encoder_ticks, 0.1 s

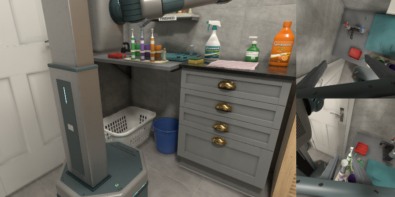R joints 104 48 -92 125 -44 49 -43, 419 -24 1116, -25 75 -61, 95 31 0, 46. L joints 158 28 -128 95 130 -103 70, 497 262 1335, 7 31 -95, 42 -87 -25, 128. Torso joints 666. Base. Camera -654 -836 1093, 76 55 -35, 58 -81 -1
3236,2596,1006,3468,1547,2610,1555,46,3850,2364,595,3124,3529,876,2839,128,666,0,0,2048

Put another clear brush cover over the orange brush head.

3267,2628,1004,3461,1537,2604,1609,45,3850,2364,595,3124,3529,876,2839,128,666,0,0,2048
